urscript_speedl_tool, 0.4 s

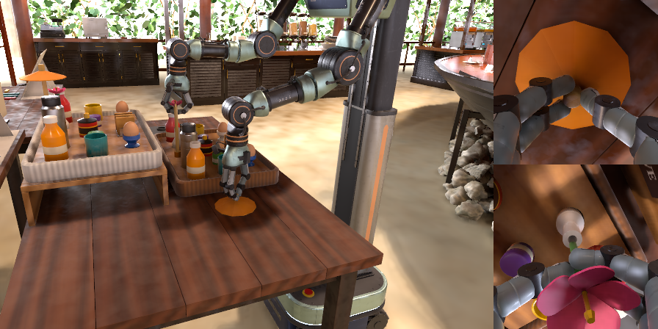R -251 336 1333, -7 100 4, -99 -8 15, 0, tips 0 -10 129, 12 4 130, -12 3 130. L -18 458 933, 0 100 0, 62 0 79, 5, tips 0 12 145, 12 -9 147, -12 -11 146. Base. Camera 1259, 1 37 93, 100 -3 0

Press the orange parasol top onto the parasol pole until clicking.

speedl(in_tool([0.003, -0.003, 0.006, -0.05, 0.13, -0.01]), a=5) # right
rq_move(255) # right
set_thumb([0.000, 0.000, 0.000]) # right
set_index([0.000, 0.000, 0.000]) # right
set_middle([0.000, 0.000, 0.000]) # right
speedl(in_tool([0.000, 0.000, 0.000, 0.00, 0.00, 0.00]), a=5) # left
rq_move(255) # left
set_thumb([0.000, 0.000, 0.000]) # left
set_index([0.000, 0.000, 0.000]) # left
set_middle([0.000, 0.000, 0.000]) # left
set_base([0.000, 0.000, 0.000])
